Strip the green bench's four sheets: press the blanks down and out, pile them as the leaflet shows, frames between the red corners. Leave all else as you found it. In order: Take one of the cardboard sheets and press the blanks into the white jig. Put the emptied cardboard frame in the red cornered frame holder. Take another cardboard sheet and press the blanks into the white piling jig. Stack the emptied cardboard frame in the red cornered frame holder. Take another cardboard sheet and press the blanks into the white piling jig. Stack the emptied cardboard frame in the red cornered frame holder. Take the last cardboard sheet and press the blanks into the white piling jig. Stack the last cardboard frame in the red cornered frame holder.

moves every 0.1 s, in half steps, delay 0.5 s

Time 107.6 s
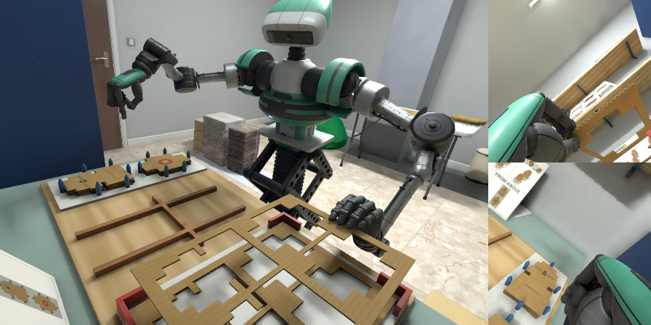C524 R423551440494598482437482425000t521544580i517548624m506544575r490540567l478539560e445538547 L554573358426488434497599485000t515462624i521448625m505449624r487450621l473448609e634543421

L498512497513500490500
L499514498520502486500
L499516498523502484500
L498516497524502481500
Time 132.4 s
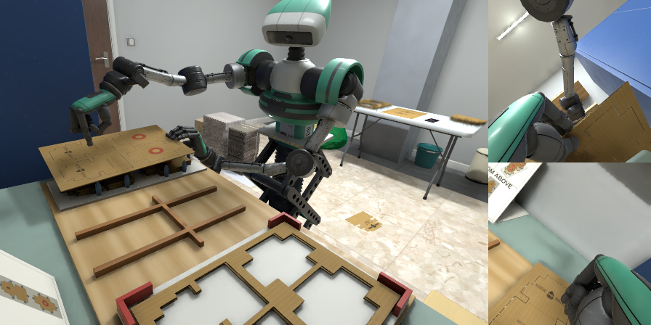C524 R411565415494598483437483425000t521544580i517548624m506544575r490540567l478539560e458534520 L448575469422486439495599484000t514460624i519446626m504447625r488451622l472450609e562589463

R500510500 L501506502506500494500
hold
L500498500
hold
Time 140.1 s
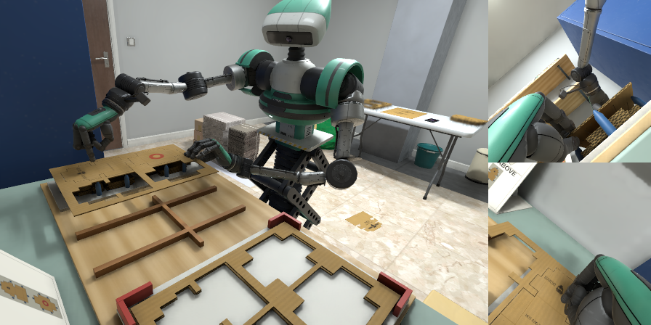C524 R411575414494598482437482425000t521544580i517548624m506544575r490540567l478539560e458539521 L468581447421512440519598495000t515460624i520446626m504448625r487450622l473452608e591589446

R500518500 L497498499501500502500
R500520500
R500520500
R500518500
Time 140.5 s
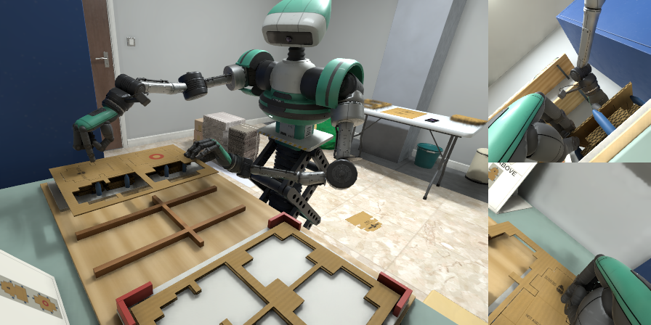C524 R411575414494598482437482425000t521544580i517548624m506544575r490540567l478539560e458540521 L468581447421512440519598495000t515460624i520446626m504448625r487450622l473452608e591589446

R501516502
R501506502
R501494502
R505474504
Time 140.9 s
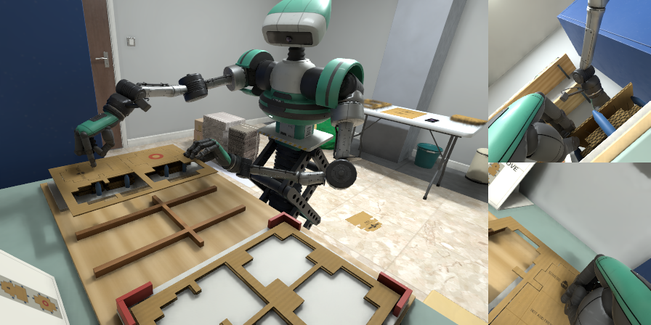C524 R411580414494598482437482425000t521544580i517548624m506544575r490540567l478539560e459542522 L467581447421512440518598496000t515460624i520447626m504448625r487450622l473452608e591589446

R509460507
R514464512 L503498501
R524478521 L505500504
R543492540 L511500510
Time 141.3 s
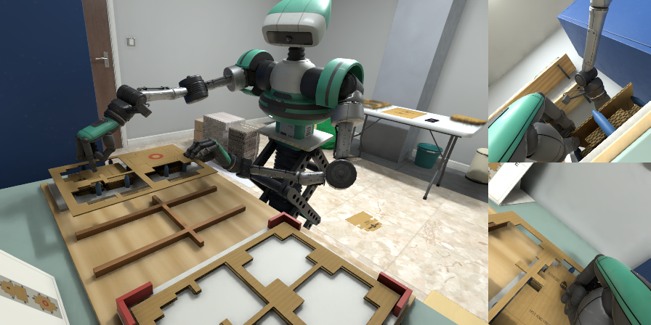C524 R411582415494598482437482425000t521544580i517548624m506544575r490540567l478539560e459543522 L467581447421512440518598496000t515460624i520447626m504448625r487450622l473452608e591589446

R566500559e469524577 L516498516
R580502571e472524585 L520498518
R585504575e478522581 L520498518
R586508577e484520575 L516500516
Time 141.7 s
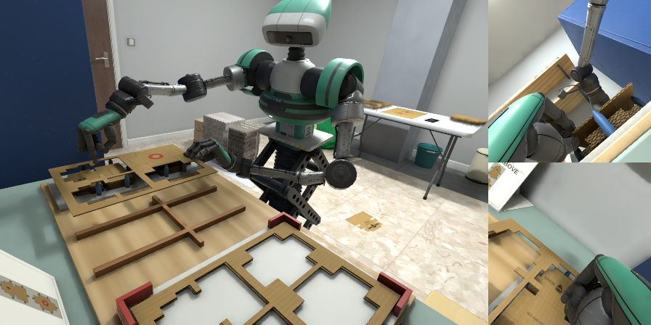C524 R413575416494598482437482425000t521544580i517548624m506544575r490540567l478539560e456542526 L468581447421512440518598496000t515460624i520447626m504448625r487450622l473452608e591589446

R585506575503498498500 L512500512
R577506566
R565508557
R544516539 L500500500
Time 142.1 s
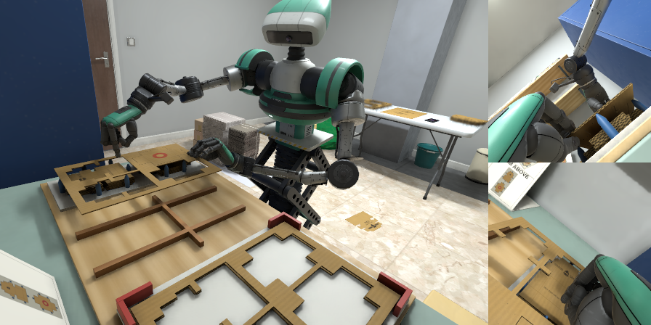C524 R425574427493598481436481425000t521544580i517548624m506544575r490540567l478539560e451546539 L470580449421512440518598496000t515460624i520447626m504448625r487450622l473452608e593589447

R524524521
R510528508
R504524502
R500520500
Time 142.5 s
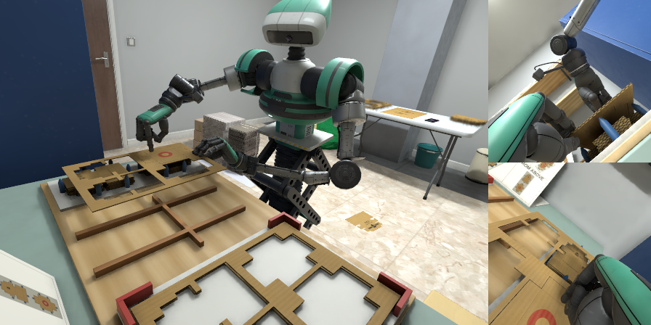C524 R444575444493598481437481425000t521544580i517548624m506544575r490540567l478539560e448551556 L473581452421512440518598496000t515460624i520447626m504448625r487450622l473452608e595589448

R500512500
R500498500
R500480500
R500452500e491478493 L500498500498500501500
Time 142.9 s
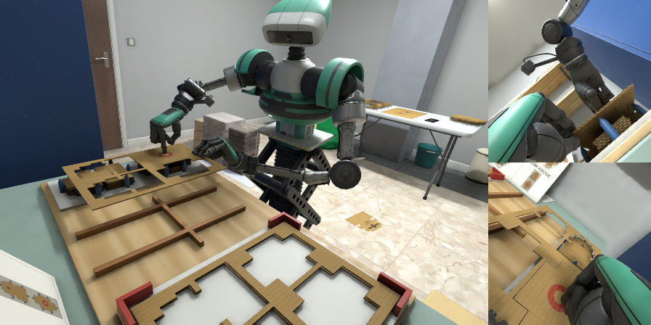C524 R448579448493598482437482425000t521544580i517548624m506544575r490540567l478539560e449553559 L473581452421512440518598496000t515460624i520447626m504448625r487450622l473452608e595589448

R502434499e489470490 L503496501
R500452500
R501482502
hold
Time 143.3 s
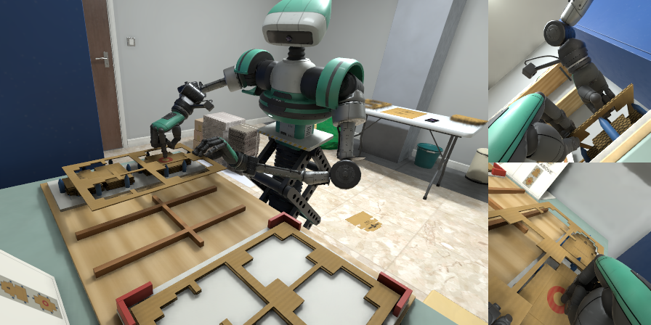C524 R448582448494598482437482425000t521544580i517548624m506544575r490540567l478539560e449554559 L473581452421512440518598496000t515460624i520447626m504448625r487450622l473452608e595589448

R500500500
R499496498 L500498500498500501500
R495470496 L503486501490500511500
R490444492 L505474504482500520500
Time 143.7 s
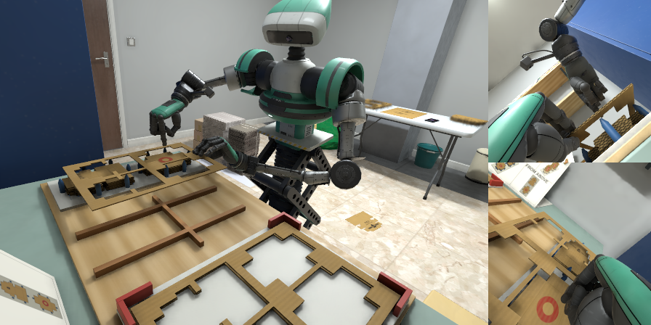C524 R448572448493598482437482425000t521544580i517548624m506544575r490540567l478539560e448549557 L473580452421511440518598495000t515460624i520447626m504448625r487450622l473452608e595589447

R484434484 L508466505476500526500e479492485
R478440478 L509466504476500526500
R470454478 L509472499482500520500
R465466481 L510482494488500514500
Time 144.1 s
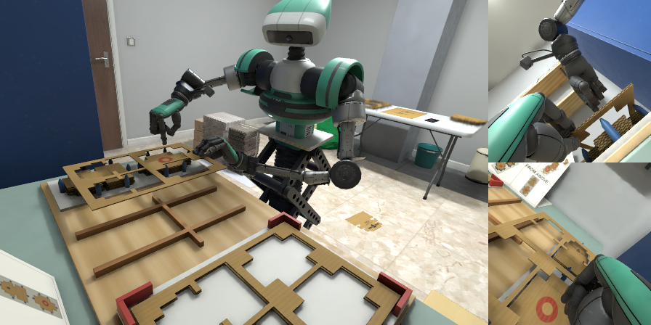C524 R448571448494598482437482425000t521544580i517548624m506544575r490540567l478539560e447548557 L474580452421509439517598494000t515460624i520447626m504448625r487450622l473452608e595589447

R457476484 L523490477
R448480487 L537496457
R443482490 L552498436e553472464
R444484492498500501500 L562500425e560464459
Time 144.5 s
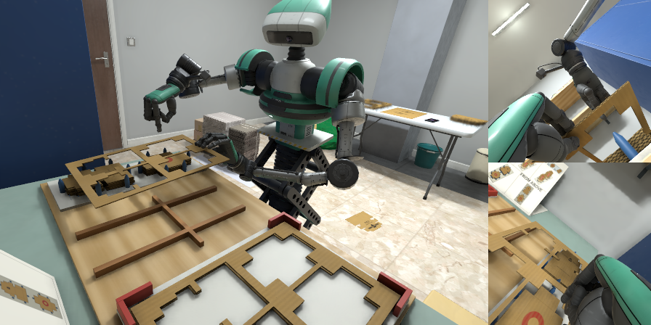C524 R444558444494598482437482424000t521544580i517548624m506544575r490540567l478539560e447543551 L475572453422485440499597478000t515460624i520447626m504448625r487450622l472451609e591588444

R448488494 L565498421e562460463
R456490496 L565500421e561458470
R473494498 L568500419e559454474
R487498498 L571500416e557450475
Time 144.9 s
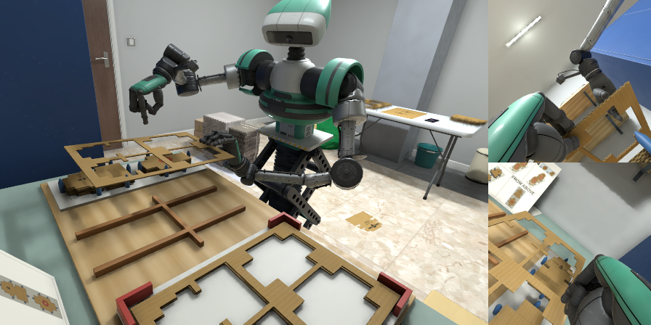C524 R436553442494598483437483424000t521544580i517548624m506544575r490540567l478539560e447541549 L480570448422480441495596474000t515460624i520447626m504448625r487450622l472451609e595586442

L572500415
L571502416t501482493r500500501l499500500
R501498502 L571500416
L572502415
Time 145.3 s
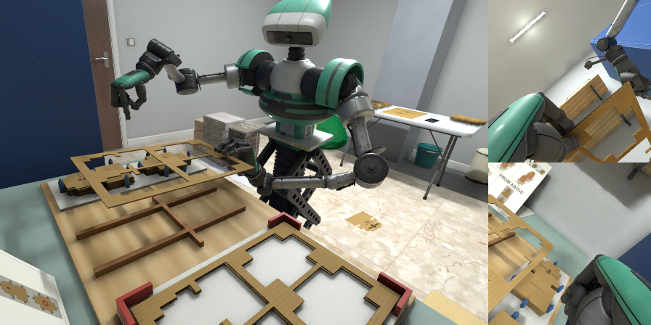C524 R424551440494598482437482424000t521544580i517548624m506544575r490540567l478539560e447539547 L493570431422480441495596474000t515460624i520447626m504448625r487450622l472451609e609577433

L572502415502500499500m500501499r500503499l500501500
L571502416
L570502414e521460492
L570502414500498500500
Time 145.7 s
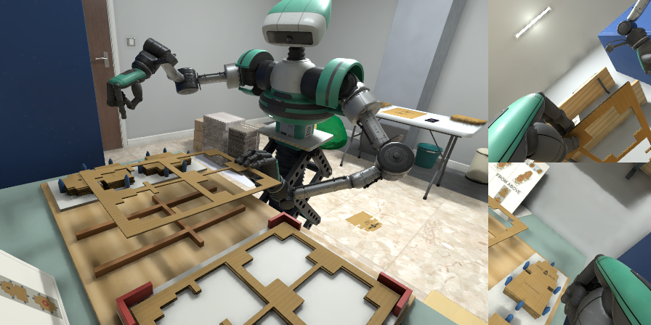C524 R423551440494598482437482424000t521544580i517548624m506544575r490540567l478539560e447539547 L509571413422480441495596474000t515460624i520447626m504448625r487450622l472451609e621566429

L569500417502498499500
L567502422
L562500428502498499500
L556500434502498496500
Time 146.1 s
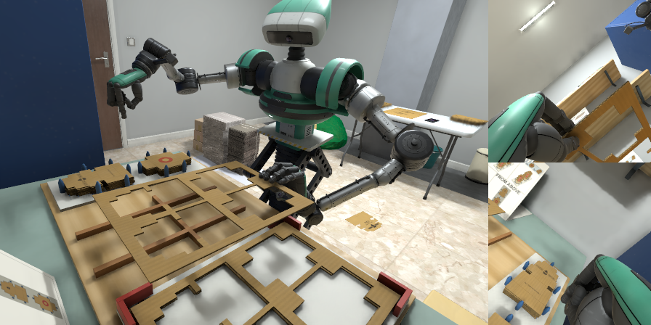C524 R423550440494598482437482424000t521544580i517548624m506544575r490540567l478539560e447539547 L526572392421481441495597475000t515460624i520447626m504447625r487450623l471451609e630554427

L550500440504498495500
L546500444504498495500
L538500454
L529498466503500498500
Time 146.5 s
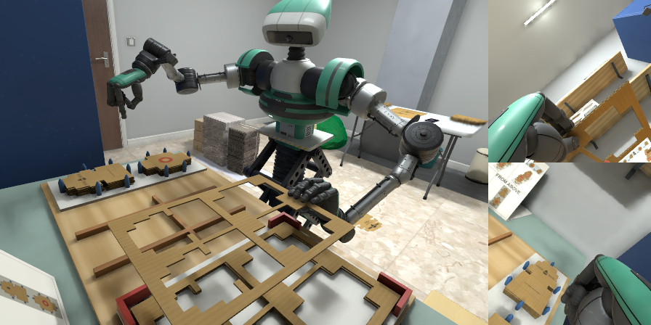C524 R423551440494598482437482424000t521544580i517548624m506544575r490540567l478539560e447539547 L541572374421482441496597476000t515460624i520447626m504447625r487451623l471451609e632550426

L516498481
hold
L500500500500498500500
Lt500483493m500501500r501503499l501501500
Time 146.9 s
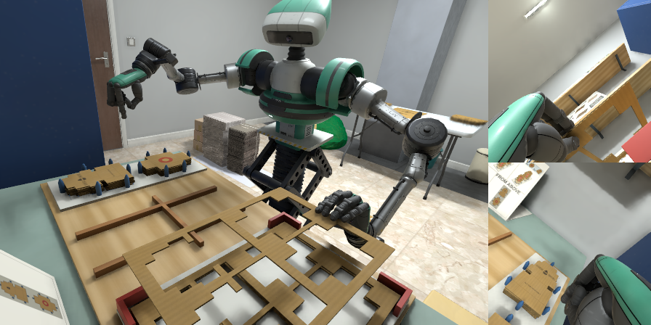C524 R423551440494598482437482424000t521544580i517548624m506544575r490540567l478539560e447539547 L550573363421486440499598478000t515460624i520447626m504447625r487451623l471451609e633548426

hold
L499500503502500499500
L498506501507500496500
L497512499514500489500
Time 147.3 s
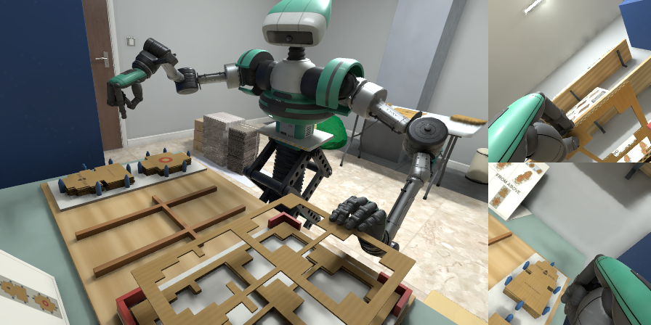C524 R423551440494598482437482424000t521544580i517548624m506544575r490540567l478539560e447539547 L554573358421488440500598479000t515460624i520447626m504447625r487451623l471451609e633548426

L497516499521498485500
L499516498523498484500
L498514497524498481500
L496514498523500479500
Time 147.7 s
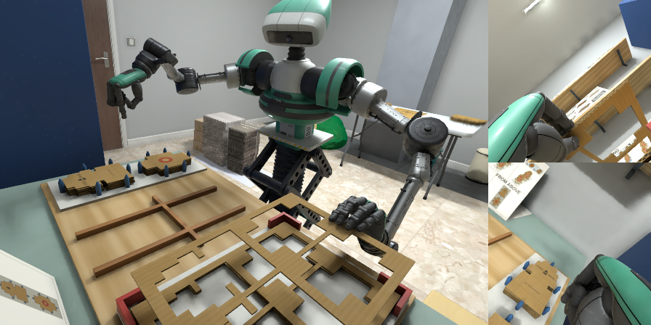C524 R423551440494598482437482424000t521544580i517548624m506544575r490540567l478539560e447539547 L554573358421488439501598480000t515460624i520447626m504447625r487451623l472452609e634547426

L497512499522500478500
L499508498522500478500
L499506498521500476500
L498504497522500475500r501504498
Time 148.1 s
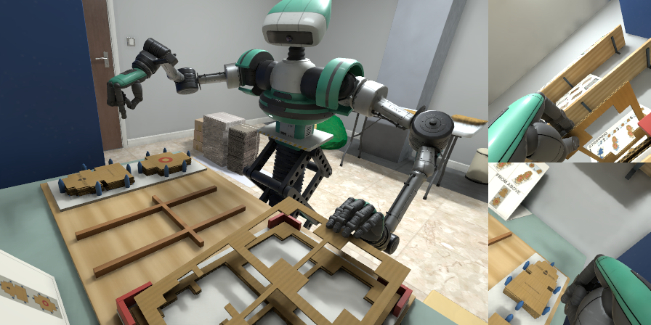C524 R423551440494598482437482424000t521544580i517548624m506544575r490540567l478539560e447539547 L554577358421504438510599494000t515460624i520447626m504447625r487451623l472452609e637542427

L496504498522500475500
L497504499522500478500
L499504498522500475500
L499504498524500474500
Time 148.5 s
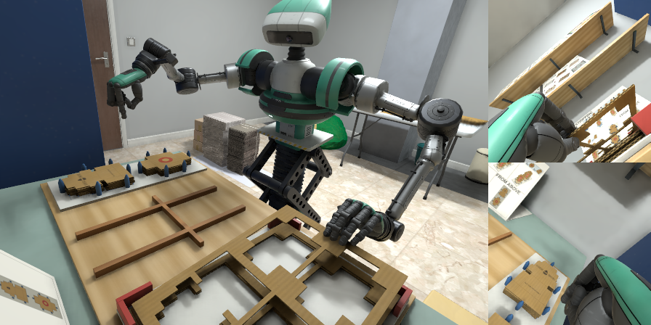C524 R423551440494598482437482424000t521544580i517548624m506544575r490540567l478539560e447539547 L553580357424527441526596510000t514461624i520447626m504447625r487451623l472452609e640534428

L497504499524500474500t501479492i500513495
L496504498522500475500
L499504498520500479500i501511495r501503499
L499504498517500482500e507492508
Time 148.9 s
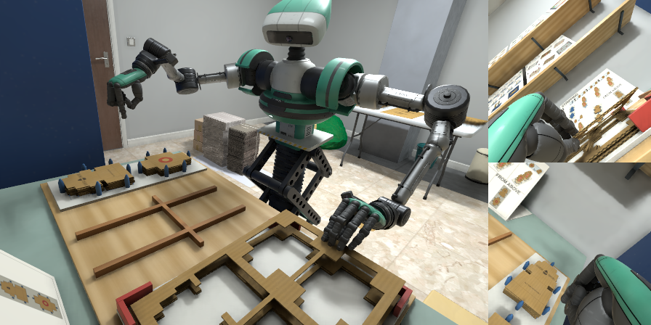C524 R423551440494598482437482424000t521544580i517548624m506544575r490540567l478539560e447539547 L553582357431548447542587524000t514462625i520448626m504447625r487451622l472452609e642525429

L500504500512500488500t500472490i500509496m500501500
hold
hold
hold
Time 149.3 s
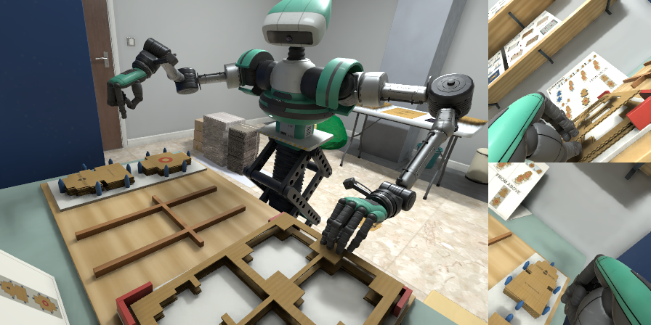C524 R423550440494598482437482424000t521544580i517548624m506544575r490540567l478539560e447539547 L552584357441567455556574537006t515469626i520448626m504446625r487451622l472452609e643519431

hold
L498502501t499485496i499505498m500501499r500502499
L497500499t500501500i500501500m500501500r500501500
L497498499i500499500m500499500r500499500l500499500
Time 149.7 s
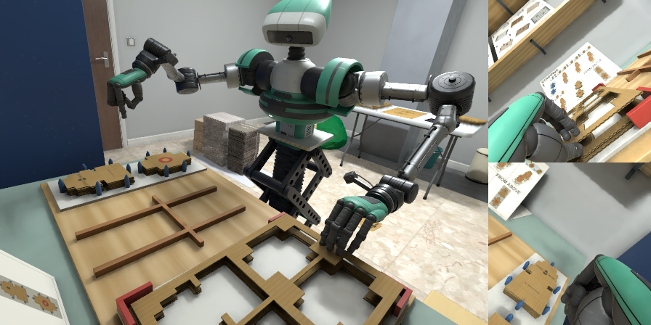C524 R423550440494598482437482424000t521544580i517548624m506544575r490540567l478539560e447539547 L553584356446574459561568541009t515470626i522448626m504445626r487450623l472452609e644518432

L497498499t500502500i500498500m500498500r500498500l500498500
L499496503t500502500i500498500m500497500r500497500l500497500
L502494503t500503500i500497500m500497500r500497500l500496500
L510492508499500503500t500505499i500487501m500492500r501490500l499490500
L516492516496500505500t500506498i500485500m500488500r501486499l499481501
L520494521495500508500t500503498i500490499r501489499l500483500
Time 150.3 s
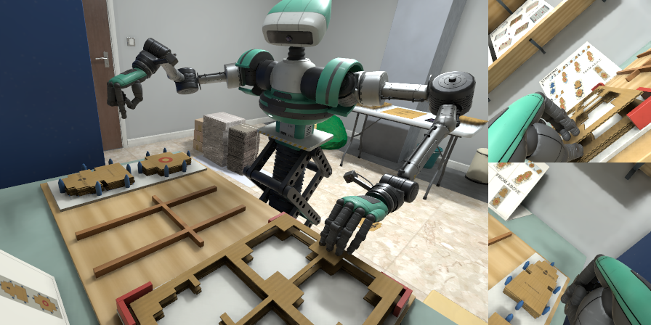C524 R423551440494598482437482424000t521544580i517548624m506544575r490540567l478539560e447539547 L552584356447575460562567542012t515472626i522446626m504444626r487449623l472452609e644517432

L518498526494500513500t500500499r500492499
L514502536491498520500t500498500i499499500m500499500r499495500l501496500
L513504546488494523500l500498500
L520498544488494523500r500499500
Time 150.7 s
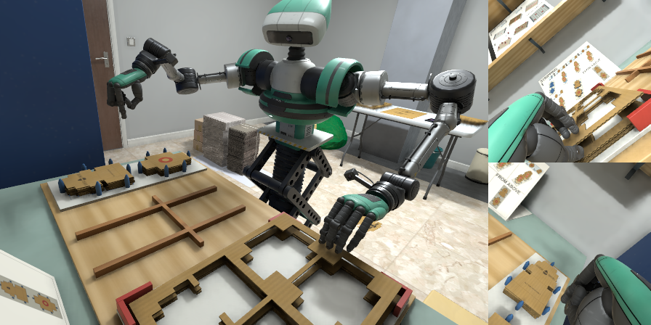C524 R423551440494598482437482424000t521544580i517548624m506544575r490540567l478539560e447539547 L554583358446574460561567542024t515476626i522437627m504438626r488442623l472443609e645515433

L530492543491494520500
L540476544493496516500
L546462545494498513500
L544456541495500510500
